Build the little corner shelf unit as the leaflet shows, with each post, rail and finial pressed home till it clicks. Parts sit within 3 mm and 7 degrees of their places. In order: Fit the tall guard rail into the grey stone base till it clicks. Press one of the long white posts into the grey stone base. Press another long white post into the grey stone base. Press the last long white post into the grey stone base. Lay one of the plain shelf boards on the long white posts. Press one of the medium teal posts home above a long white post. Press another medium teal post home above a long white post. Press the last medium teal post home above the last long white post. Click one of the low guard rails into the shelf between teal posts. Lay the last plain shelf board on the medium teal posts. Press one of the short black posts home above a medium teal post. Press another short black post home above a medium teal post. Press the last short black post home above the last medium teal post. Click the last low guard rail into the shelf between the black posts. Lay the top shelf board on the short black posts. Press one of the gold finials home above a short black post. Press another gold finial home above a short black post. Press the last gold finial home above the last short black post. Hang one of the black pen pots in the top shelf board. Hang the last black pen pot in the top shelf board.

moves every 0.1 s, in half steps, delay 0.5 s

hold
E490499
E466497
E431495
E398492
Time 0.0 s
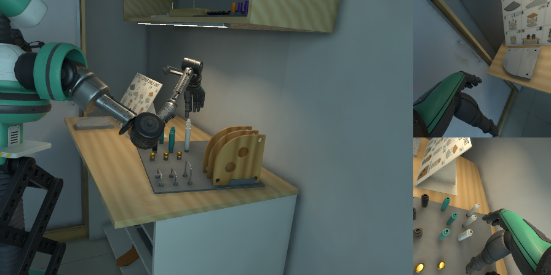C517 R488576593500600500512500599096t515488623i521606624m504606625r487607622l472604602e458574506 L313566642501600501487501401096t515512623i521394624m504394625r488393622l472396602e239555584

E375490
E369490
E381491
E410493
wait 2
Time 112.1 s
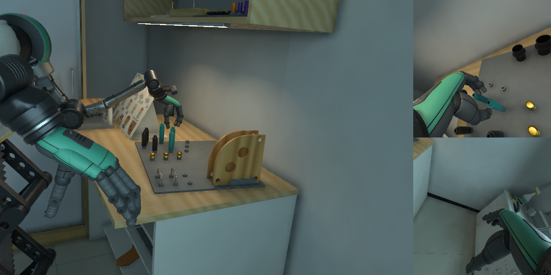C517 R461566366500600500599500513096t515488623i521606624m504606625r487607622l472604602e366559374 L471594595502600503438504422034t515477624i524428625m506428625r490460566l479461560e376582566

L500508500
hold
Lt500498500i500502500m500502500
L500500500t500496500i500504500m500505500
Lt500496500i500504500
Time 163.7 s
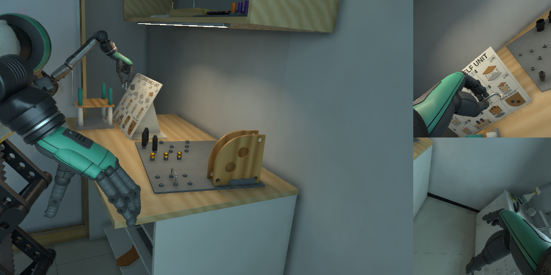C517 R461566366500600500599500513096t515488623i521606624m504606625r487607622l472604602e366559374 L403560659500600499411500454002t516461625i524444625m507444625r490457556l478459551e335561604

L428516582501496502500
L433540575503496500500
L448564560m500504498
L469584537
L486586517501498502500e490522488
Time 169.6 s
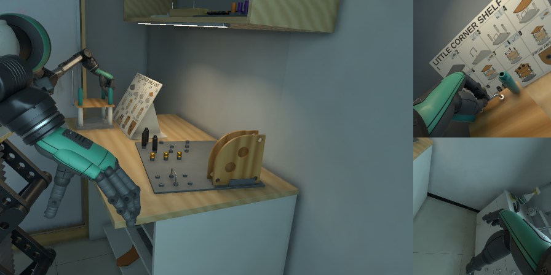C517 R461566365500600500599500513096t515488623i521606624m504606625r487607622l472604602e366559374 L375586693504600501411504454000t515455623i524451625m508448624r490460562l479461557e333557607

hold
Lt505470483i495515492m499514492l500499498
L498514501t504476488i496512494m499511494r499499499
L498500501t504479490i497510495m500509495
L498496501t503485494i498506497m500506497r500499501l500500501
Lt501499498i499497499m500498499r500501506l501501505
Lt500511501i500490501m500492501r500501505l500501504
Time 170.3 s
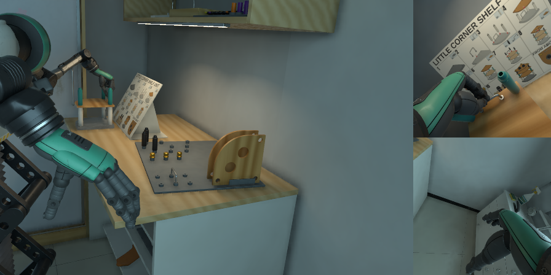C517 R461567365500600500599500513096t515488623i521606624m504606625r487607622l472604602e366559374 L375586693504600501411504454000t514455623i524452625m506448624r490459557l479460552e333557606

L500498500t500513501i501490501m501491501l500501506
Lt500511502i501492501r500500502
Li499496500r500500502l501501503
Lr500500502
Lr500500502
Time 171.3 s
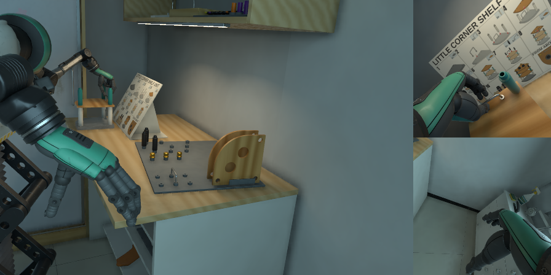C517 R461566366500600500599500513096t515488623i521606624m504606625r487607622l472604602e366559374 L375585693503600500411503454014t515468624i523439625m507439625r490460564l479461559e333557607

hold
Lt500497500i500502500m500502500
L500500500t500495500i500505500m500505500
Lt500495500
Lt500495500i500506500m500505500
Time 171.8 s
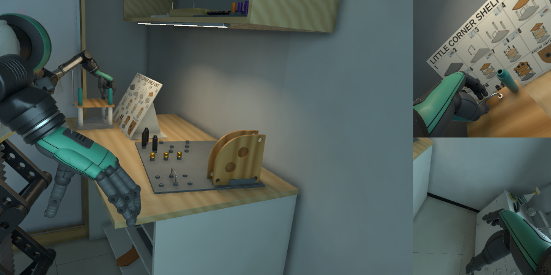C517 R461566366500600500599500513096t515488623i521606624m504606625r487607622l472604602e366559374 L375588693503600500411503454014t515468624i523439625m507439625r490460566l479461559e333558606

Lt500495500i500506500m500505500
Lt500500499i500504500m500505500
Lt501496499i500502499m499502499
Lt501490497i499504498m499502498r500500498l500499498
Lt501485495i499505497m499504497r500500497l501500497
L500498500t501487495l501500497
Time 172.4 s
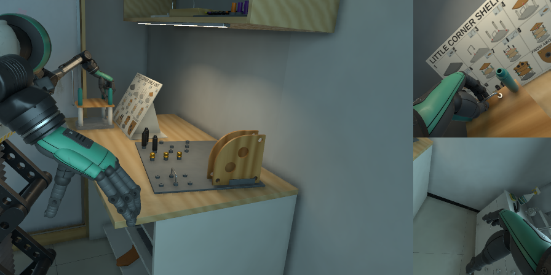C517 R461566366500600500599500513096t515488623i521606624m504606625r487607622l472604602e366559374 L375588693503600500411503454004t515463625i524444626m507444626r490460566l479461559e333558606

L500494500t501487496i498507498m500506498r500500497l501500497
Lt501488496i498507498m500506497r500500497
L500492500l500500498
Lr500500497l500500498
hold
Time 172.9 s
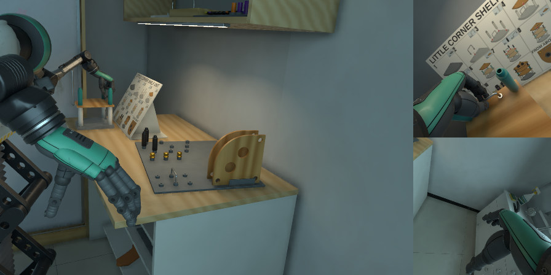C517 R461566366500600500599500513096t515488623i521606624m504606625r487607622l472604602e366559374 L375588693503600500411503454001t515461624i524445626m506445625r490460564l479461557e333558606

Lr500499497l500499498
hold
hold
L500496500t500493498i499504499m499503499
L500498500t500499500i500501500m500501500r500500501l500500501
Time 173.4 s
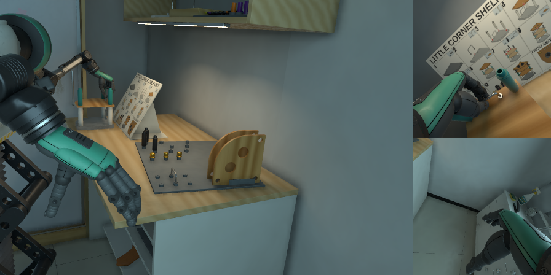C517 R461566366500600500599500513096t515488623i521606624m504606625r487607622l472604602e366559374 L375588693503600500411503454001t515461625i524445626m507446625r490460560l479461554e333558606

Lt500501500i500499500m500499500
Lt500501500i500498500m500498500
Lt500501499i500498499m500498499
Lt500502500i500497500m500497500
Lt500507500i500492500m500493500r500500502l500500502
Lt500506500i500494500l500501504
hold
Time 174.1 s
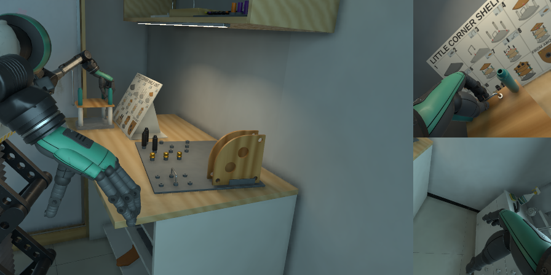C517 R461566366500600500599500513096t515488623i521606624m504606625r487607622l472604602e366559374 L375588693503600500411503454005t515464625i524444626m507444626r490459558l478460553e333558606

Lt500501500r500500502l501501504
Ll501500502
L499488498r500500502
L500464497r500500502l500500501
L502436499
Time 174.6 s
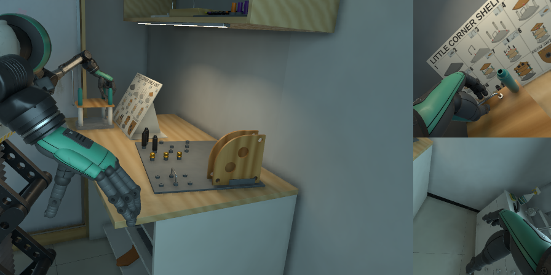C517 R461566366500600500599500513096t515488623i521606624m504606625r487607622l472604602e366559374 L375588693503600500411503454018t515470625i524437626m507437626r490459560l478461556e333557606

L502414499r499500502l500500501
L499416498r499500502
L499432498
L500458500
L500480500r500500501
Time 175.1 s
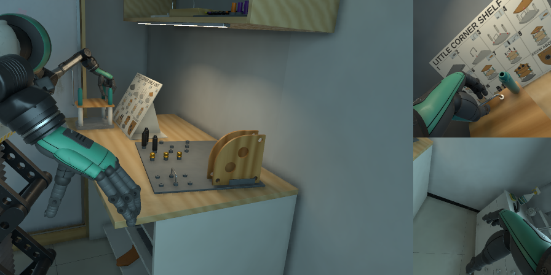C517 R461566366500600500599500513096t515488623i521606624m504606625r487607622l472604602e366559374 L375581693503600500411503454019t515470625i524437626m507437626r491459563l479461559e333556607

hold
hold
hold
Lt500501500i500498500
Lt500510501i500488502m500493501r500500503l500500501
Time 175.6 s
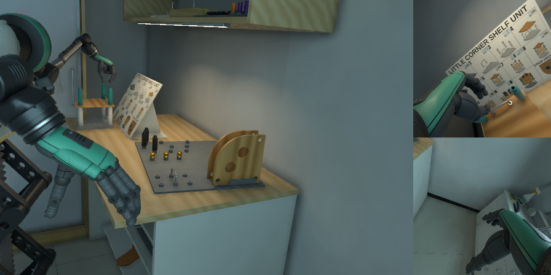C517 R461566366500600500599500513096t515488623i521606624m504606625r487607622l472604602e366559374 L375567693503600500411503454019t515470625i524437626m507437626r490460565l479461559e333550610

Lt500525502i499476503m499481503r500499525l501502514
Lt500534499i498465499m498466501r497474551l499490538
Lt500532497i497473497m497466499r497441550l494458546
Li498482496r497441529l492436527
Lm499489498r501459505l495449506
Lr501483498l499473494
Ll500491496
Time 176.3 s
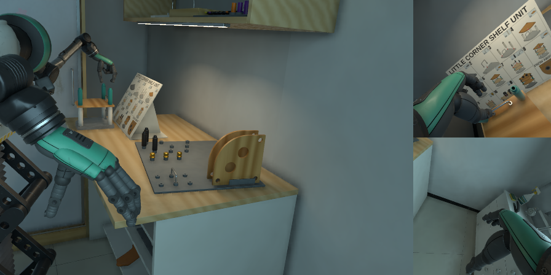C517 R461566366500600500599500513096t515488623i521606624m504606625r487607622l472604602e366559374 L375567693503600500411503454063t515492627i523412628m506417628r489458594l480463577e333550610

hold
hold
hold
hold
hold
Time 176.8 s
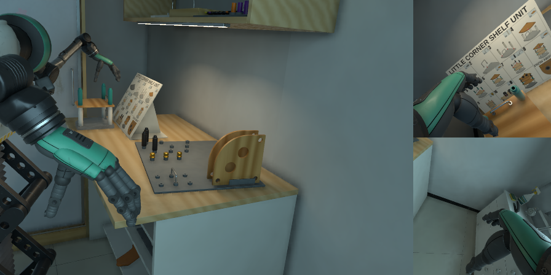C517 R461566366500600500599500513096t515488623i521606624m504606625r487607622l472604602e366559374 L375567693503600500411503454096t515512623i521395625m504394626r488394622l472398603e333550610

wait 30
L513502478501504502500t500494502i500502501m500502500r500501500l500502501
L528506455504508505500t500488502i500508501m500507500r500507500l500506503
L543510430506512510500t500485501i500512501m500512500r500511500l500509505
L553510414508514512500i500511500m500511500r500511500l500511504
L561512401508518512500t500492499i500510499m500511499r500511500l500511503
L562514397508520509500t500490500i500510500m500511500r500511500l500510501
L563514397508522509500t500486500i500511500m500512500r500511500l500512500e487532472
L561512399508522509500t500488500i500512500m500512500r500511500l500511500
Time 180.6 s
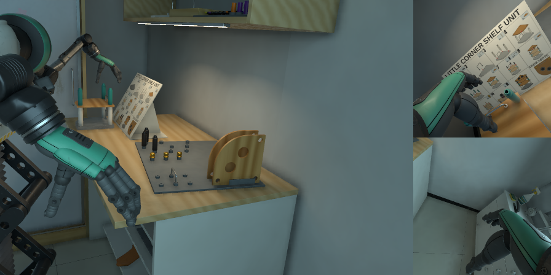C517 R461566366500600500599500513096t515488623i521606624m504606625r487607622l472604602e366559374 L379568685500600502409501458083t515501625i521404626m504401626r488400622l472404607e332556607

L561512399508522509500t500490500i500512500m500512500r500512500l500512500
L563514397508524509500t500491500i500512500m500512500r500512500l500505500
L564514399509526508500t500492500i500505500m500511500r500511500l500505500
L562514400510526505500t500497500i500505500m500505500r500506500
L564514402508526504500i500501500m500501500r500504500
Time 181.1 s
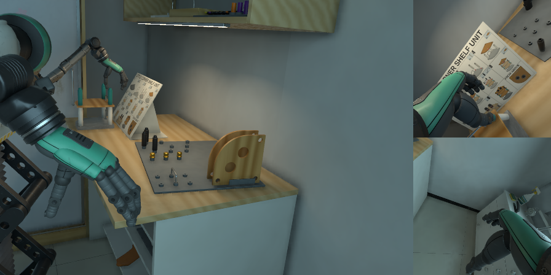C517 R461566366500600499599500513096t515488623i521606624m504606625r487607622l472604602e366559374 L394571661492599512404495473049t515484625i521421626m504419625r488418622l472423609e330566599

L564514402508528504500t501496499i500505499m500501499
L565512403510530502500t500498500i500501500m500502500
L565512403511530501500t500496500i500502500m500501500
L566512405512530498500t500493499i500503500m500502500
L566514405510530497500t500501500i500499500m500501500
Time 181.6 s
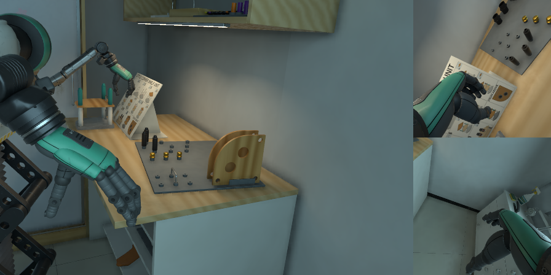C517 R461566366500600500599500513096t515488623i521606624m504606625r487607622l472604602e366559374 L410574636489597523401490494028t515475625i521433626m504432625r488432622l472431609e329569596

L567514406512530495500t500502500
L567514409513532494500i500498500m500499500
L568512411512532492500
L570512412512532490500
L571514414512534490500
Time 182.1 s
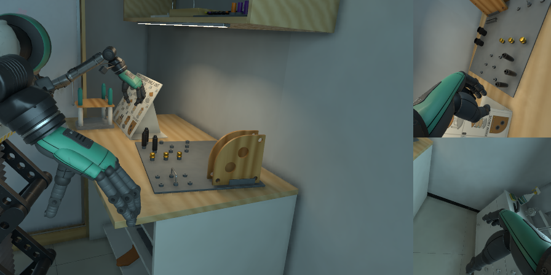C517 R461566366500600500599500513096t515488623i521606624m504606625r487607622l472604602e366559374 L427577613496594535402489518019t515469624i521436625m504434625r488433622l472431609e334568599

L572514415514534488500
L574514417514534486500e555516485
L574514417514534483500
L573514420513534481500
L575514421513532481500
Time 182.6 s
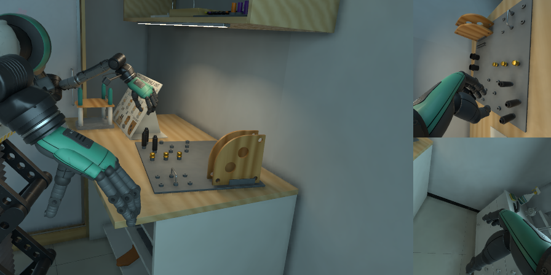C517 R461566366500600499599500513096t515488623i521606624m504606625r487607622l472604602e366559374 L446580590513589544410491543024t515472624i521434625m504433625r488433622l472431609e345565602

L574514424512532480500
L574514427513532478500
L574514430513532476500
L574514430512530474500
L574514432512530474500
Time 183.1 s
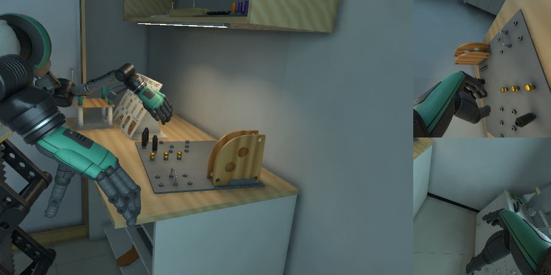C517 R461566366500600499599500513096t515488623i521606624m504606625r487607622l472604602e366559374 L465583569537580548425495566024t515472624i521434625m504433625r488433622l472431609e359569597

L572514434512528474500
L572514436512528471500
L572516436511526473500
L573516444511526473500
L569516452511522475500
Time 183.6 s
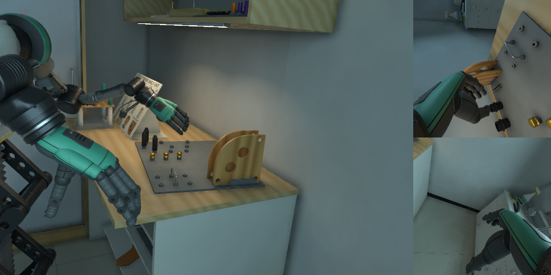C517 R461566366500600500599500513096t515488623i521606624m504606625r487607622l472604602e366559374 L484585549563565543445499583024t515472624i521434625m504433625r488433622l472431609e370573588

L559516477506514482500
L547516497502508490500
L528510508
hold
hold
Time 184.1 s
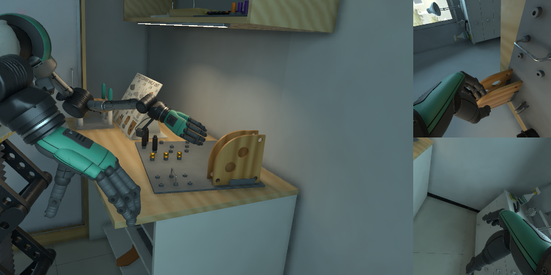C517 R461566366500600500599500513096t515488623i521606624m504606625r487607622l472604602e366559374 L503588533584544532465500594024t515472624i521434625m504433625r488433622l472431609e381573580

hold
L513508502498502501500
L528518505
L540524510
L547524515
L550522518
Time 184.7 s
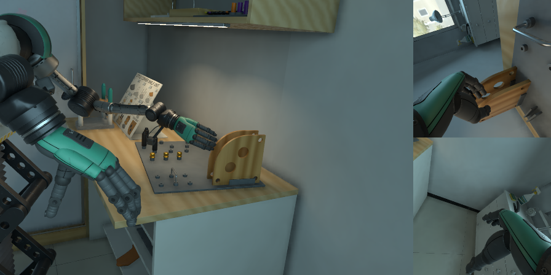C517 R461566366500600500599500513096t515488623i521606624m504606625r487607622l472604602e366559374 L509590532587541529468500595024t515472624i521434625m504433625r488433622l472431609e385571579

L550522518
L541518515
L531512515
L515506508
L505502503
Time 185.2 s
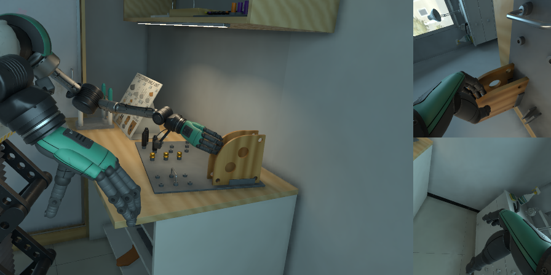C517 R461566366500600500599500513096t515488623i521606624m504606625r487607622l472604602e366559374 L518595534587541528469500595024t515472624i521434625m504433625r488433622l472431609e393565577

hold
Lt500497500i500503500m500502500r500504500l500503500
Lt500495500i500505500m500505500r500506500l500505500
Li500505500r500506500l500506500
Lt500496500i500505500m500505500r500506500l500506500
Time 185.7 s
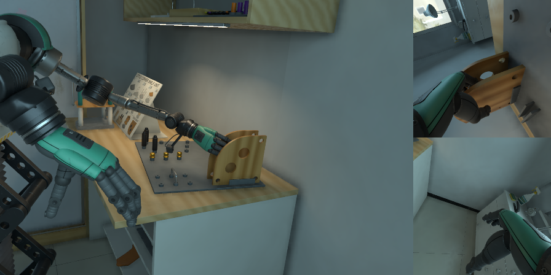C517 R461566366500600500599500513096t515488623i521606624m504606625r487607622l472604602e366559374 L526599537587541527470500595024t515472624i521434625m504433625r488433622l472431609e400558575

Lt500496500i500505500m500505500r500506500l501506500
Lt500496500i500505500m500505500r500506499l501506500
Lt500496500i500506500m500505500r500506499l500506500
Lt500498500i500504500m500505500r500505500l500506500
Lt500501500i500500499m500505500r500500499
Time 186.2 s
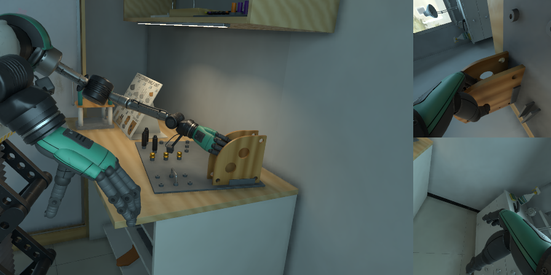C517 R461566366500600500599500513096t515488623i521606624m504606625r487607622l472604602e366559374 L526599537587541527470500595015t515468624i521439625m504438625r488439622l472437609e400558575

Lt500498499i500501499m500501500r500501499
Lt501484495i500509497m500503498r500503499l500502500
Lt503471488i499516494m501506496r501503499
Lt505463482i498521491m501509495r501505498
Lr501505498l501503499
